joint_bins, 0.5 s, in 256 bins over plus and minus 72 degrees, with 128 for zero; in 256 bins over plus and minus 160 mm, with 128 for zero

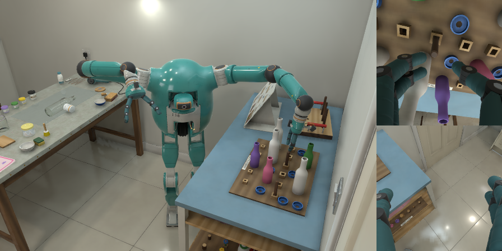R joints 115 88 -74 119 -95 60 -46, 532 -200 349, 72 27 -64, 35 -94 0, 126, tips 0 -75 146, 12 74 147, -12 74 147. L joints 109 75 -109 52 -56 86 -26, 540 494 152, -4 -11 -99, 94 -35 0, 34, tips 0 26 146, 12 -25 147, -12 -25 146. Torso joints 465. Base. Camera 1784 -78 1037, -86 5 -51, 7 100 -1

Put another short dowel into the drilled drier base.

128 128 128 128 128 128 128 255 128 128 128 128 128 128 128 128 128 121 130 128 136 128 118 130 69 128 128 128 128 128 128 128 128 128 128 128 128 128
